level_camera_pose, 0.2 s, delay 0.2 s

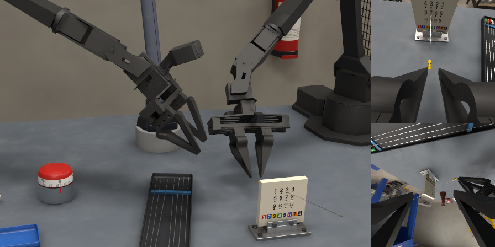R 31 389 957, 70 69 -19, 19 8 98, 66. L 137 477 1028, 11 79 -61, -98 -3 -21, 17. Camera 532, 1 35 94, 100 -2 0
R508597489570569481519508598066 L534619507511579439402497479017

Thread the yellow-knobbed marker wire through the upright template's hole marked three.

L536622505513575435403497478017
